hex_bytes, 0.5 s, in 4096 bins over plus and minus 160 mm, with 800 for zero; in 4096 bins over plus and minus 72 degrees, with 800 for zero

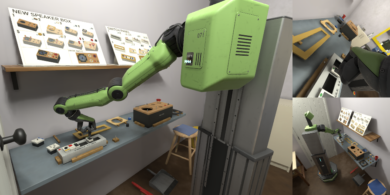R -314 425 768, 14 99 -9, 69 -3 73, 0, tips 24 46 83, 17 52 126, 6 43 78, -10 40 71. Base. Camera 1271, 1 25 97, 100 -3 0

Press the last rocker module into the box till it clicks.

7D680F88E800800800FFF7FD7F87E77FD7E07F780380F7E88078137C9800800800
